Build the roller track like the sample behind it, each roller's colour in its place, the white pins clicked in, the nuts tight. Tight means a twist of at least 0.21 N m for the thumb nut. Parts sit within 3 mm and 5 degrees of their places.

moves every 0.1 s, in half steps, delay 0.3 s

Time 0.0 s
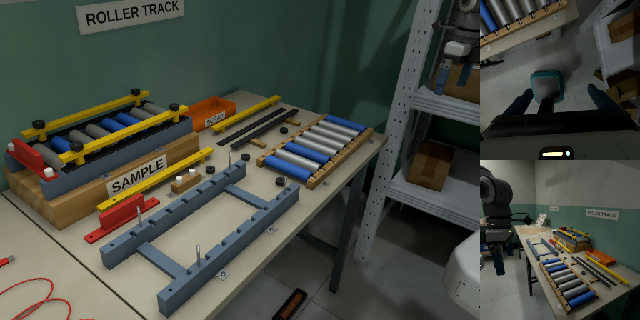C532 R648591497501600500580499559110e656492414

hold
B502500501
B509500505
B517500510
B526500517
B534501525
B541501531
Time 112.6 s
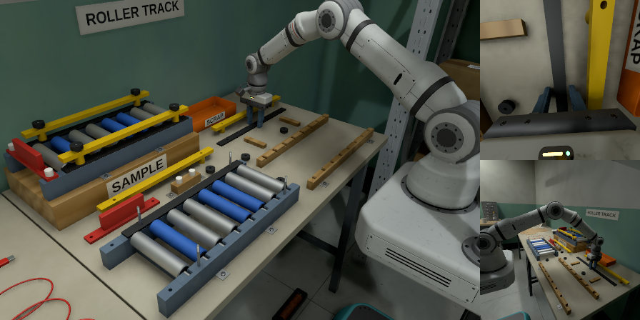C532 R517655566500600500421500562036e564548502

hold
hold
hold
hold
R500464500
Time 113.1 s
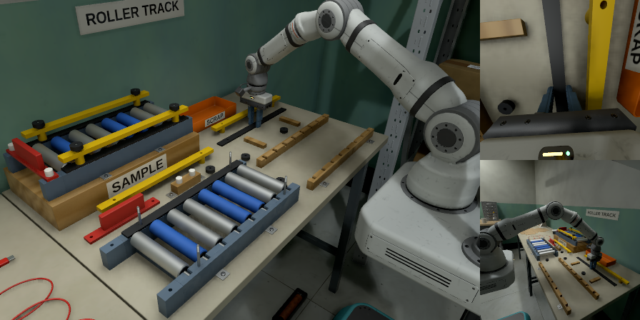C532 R517655566500600500421500562023e564548502

R500426496
R500390479
R500384454
R496396422
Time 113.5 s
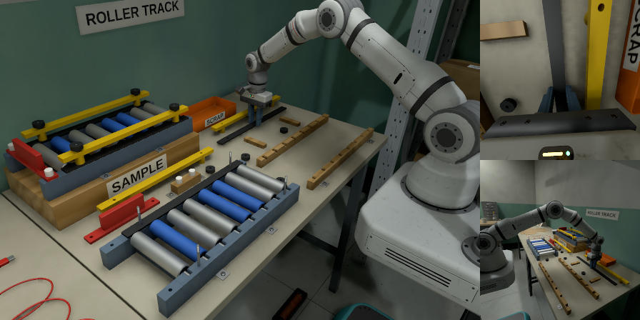C532 R517651566500600500421500562023e564547502

R495418395
R495446375
R495466366
R495482361
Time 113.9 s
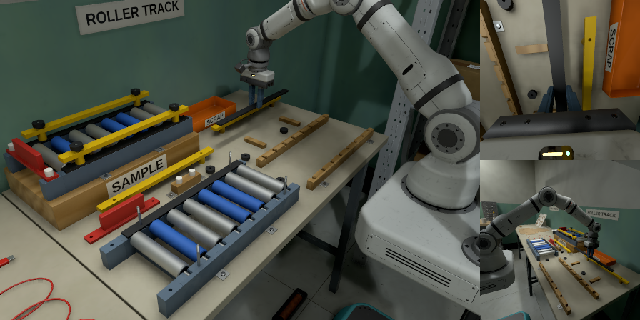C532 R517630555500600501421499562023e568531493

R495492361
R494498360
R494500360
R495498361
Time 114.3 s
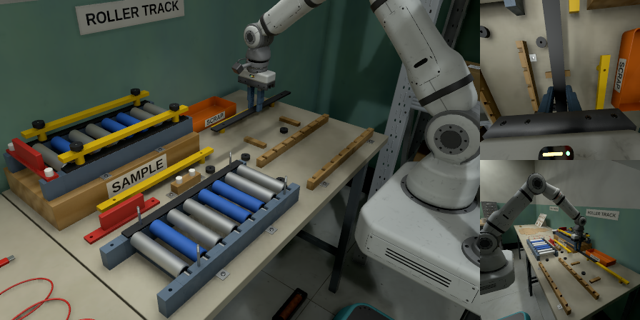C532 R515624528500600501421499562023e570515476

R495498361
R495500361
R494500360
R495500361
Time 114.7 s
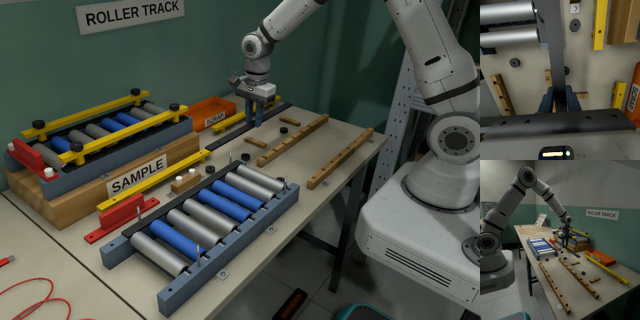C532 R513624500500600501421499562023e572507462

R495500361
R495500361
R494500360
R494498360
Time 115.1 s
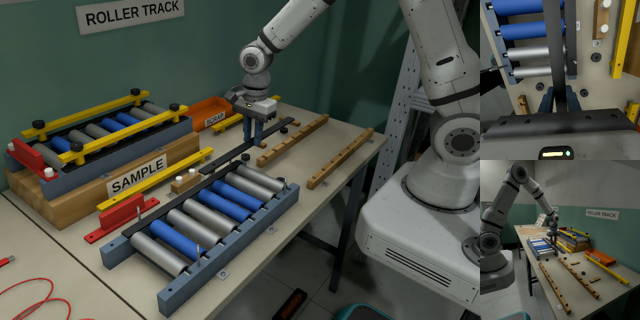C532 R511624472500600501421499562023e573502448

R492500361
R493500362
R493500367
R493502383
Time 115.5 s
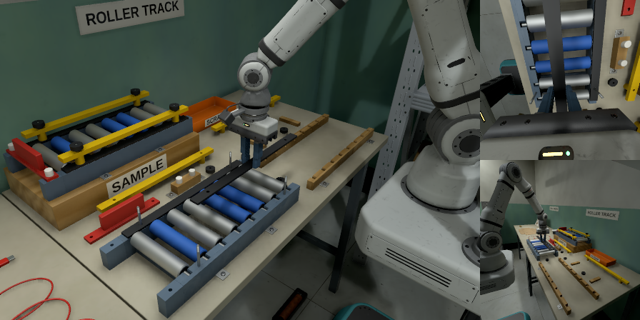C532 R509624444500600501421499562023e574500436

R494506405
R497514440
R498520471
R498516492
